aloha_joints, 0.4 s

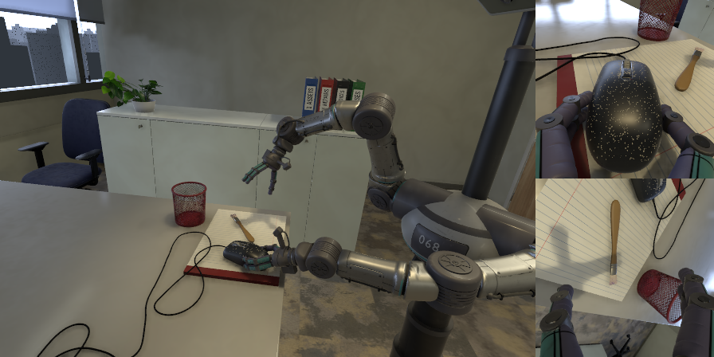R joints 154 -2 -65 108 -116 58 90, 294 -408 125, 54 -5 -84, 84 -3 54, 83, tips 0 -50 96, 8 49 97, -8 50 97. L joints 84 -21 88 43 97 18 -103, 408 -265 31, 34 -87 -37, -93 -36 -2, 54, tips 0 33 96, 8 -30 97, -8 -33 97. Torso joints 400. Camera 776 201 469, -59 -71 -38, -78 62 6
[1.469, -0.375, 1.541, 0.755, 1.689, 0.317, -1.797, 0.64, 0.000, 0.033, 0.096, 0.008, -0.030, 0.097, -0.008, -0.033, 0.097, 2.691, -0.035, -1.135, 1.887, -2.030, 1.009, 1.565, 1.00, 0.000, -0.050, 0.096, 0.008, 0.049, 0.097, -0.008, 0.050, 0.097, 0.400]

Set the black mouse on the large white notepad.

[1.460, -0.375, 1.539, 0.754, 1.687, 0.313, -1.801, 0.70, 0.000, 0.036, 0.096, 0.008, -0.033, 0.097, -0.008, -0.035, 0.097, 2.691, -0.034, -1.134, 1.887, -2.030, 1.008, 1.565, 1.00, 0.000, -0.050, 0.096, 0.008, 0.049, 0.096, -0.008, 0.049, 0.096, 0.400]
